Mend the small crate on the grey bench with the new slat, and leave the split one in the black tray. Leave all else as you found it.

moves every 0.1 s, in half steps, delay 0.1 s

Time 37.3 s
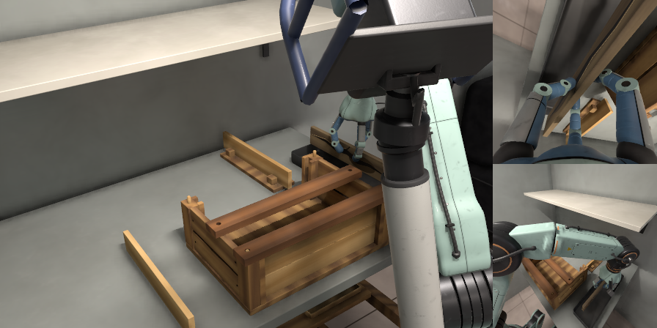C528 R559646534492600497416491446032t500493647i528516647m472517647e565567451

R499510504500498500500
hold
hold
hold
hold
R502514500
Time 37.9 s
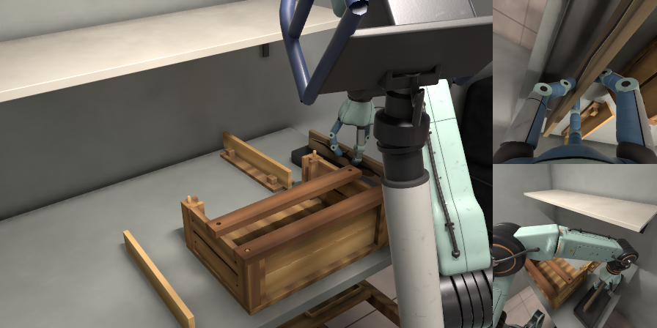C528 R559649535492600497418492444032t500493647i528516647m472517647e565568453

R502530502502500498500
R502538502502502498500
R502536502502502498500
R502532502502502498500
R502526500
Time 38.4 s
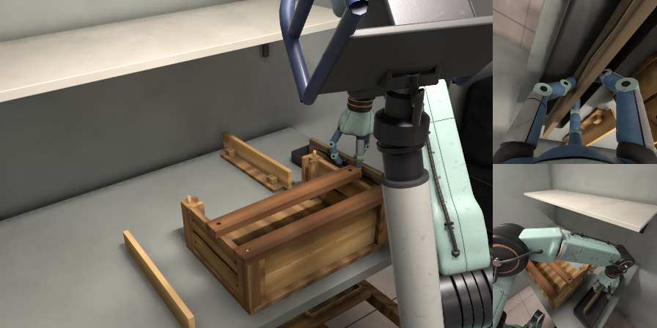C528 R559657536493600498417493444032t500493647i528516647m472517647e565569454

R500516500
hold
Rt500504497i503501501m497500500
Rt500506495i504502501m495500500
Rt500494498i510505500m490504500
